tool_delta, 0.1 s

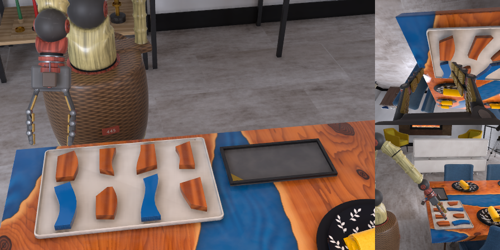R -336 782 944, -2 83 -55, 99 10 11, 80. Base. Camera 1678, 0 62 79, 100 -1 0

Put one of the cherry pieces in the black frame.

R505502508 B500500500
